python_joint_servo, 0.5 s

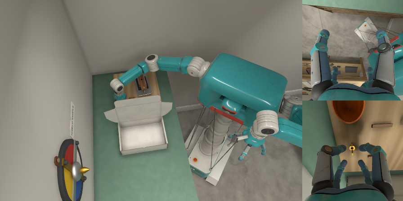R joints -1 69 5 73 69 -87 -101, 310 -689 925, -1 0 -100, 13 99 0, 45, tips 0 -29 123, 30 0 123, 0 30 123, -30 0 123. L joints 117 47 -65 81 -59 113 -20, 401 121 1387, 0 0 -100, 0 -100 0, 126, tips 0 73 123, 73 0 123, 0 -73 123, -73 0 123. Torso joints 556. Base. Camera 901 -24 2310, -44 -30 -85, -53 85 -2
right.servo_j([-0.023, 1.206, 0.085, 1.278, 1.202, -1.522, -1.755])
right.gripper.move(0.045)
right.move_thumb(0.000, -0.029, 0.123)
right.move_index(0.030, 0.000, 0.123)
right.move_middle(0.000, 0.030, 0.123)
right.move_ring(-0.030, 0.000, 0.123)
left.servo_j([2.048, 0.812, -1.136, 1.420, -1.034, 1.974, -0.352])
left.gripper.move(0.126)
left.move_thumb(0.000, 0.073, 0.123)
left.move_index(0.073, 0.000, 0.123)
left.move_middle(0.000, -0.073, 0.123)
left.move_ring(-0.073, 0.000, 0.123)
torso.move(0.556)
base.move(0.000, 0.000, 0.000)

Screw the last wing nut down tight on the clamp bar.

right.servo_j([-0.006, 1.183, 0.058, 1.246, 1.186, -1.495, -1.803])
right.gripper.move(0.046)
right.move_index(0.029, 0.000, 0.123)
